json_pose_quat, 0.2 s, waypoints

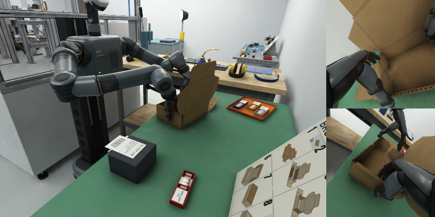R 606 -99 866, 0 -3 -100, 25 97 -2, 36, tips 17 22 123, 26 74 125, 6 75 124, -15 72 121. L 618 127 896, 7 0 -100, -100 0 -7, 96, tips 17 21 118, 30 -115 119, 6 -115 121, -19 -115 116. Base. Camera 910 -783 1275, -42 79 -44, 88 48 3
{"right": {"position": [0.606, -0.099, 0.866], "rotation": [0.003, 0.124, 0.992, -0.013], "gripper": 0.036, "thumb": [0.017, 0.022, 0.123], "index": [0.026, 0.074, 0.125], "middle": [0.006, 0.075, 0.124], "ring": [-0.015, 0.072, 0.121]}, "left": {"position": [0.618, 0.127, 0.896], "rotation": [0.022, -0.707, 0.707, -0.025], "gripper": 0.096, "thumb": [0.017, 0.021, 0.118], "index": [0.030, -0.115, 0.119], "middle": [0.006, -0.115, 0.121], "ring": [-0.019, -0.115, 0.116]}, "base": [0.000, 0.000, 0.000]}

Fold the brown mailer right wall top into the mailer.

{"right": {"position": [0.605, -0.105, 0.861], "rotation": [0.002, 0.124, 0.992, -0.012], "gripper": 0.029, "thumb": [0.017, 0.025, 0.122], "index": [0.026, 0.070, 0.124], "middle": [0.006, 0.073, 0.124], "ring": [-0.015, 0.069, 0.121]}, "left": {"position": [0.618, 0.126, 0.891], "rotation": [0.015, -0.707, 0.707, -0.016], "index": [0.029, -0.110, 0.120], "ring": [-0.019, -0.114, 0.117]}}
